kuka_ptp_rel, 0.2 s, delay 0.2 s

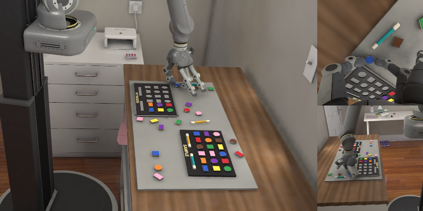R joints -30 54 2 106 -20 24 77, 507 257 18, 4 -4 -100, 78 -62 6, 22, tips 0 -24 158, 30 125 157, 0 21 161, -30 125 157. Torso joints 926. Base. Camera 517 -1406 899, -4 86 -52, 99 10 8

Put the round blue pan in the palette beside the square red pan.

PTP_REL {A1 -0.01, A2 0.06, A3 -0.01, A4 -0.04, A5 0.01, A6 -0.02, A7 0.01}
GRIP(11.9)
SET_thumb({thumb_x 0.0, thumb_y -0.5, thumb_z -0.2})
SET_middle({middle_x 0.0, middle_y -1.0, middle_z 0.4})
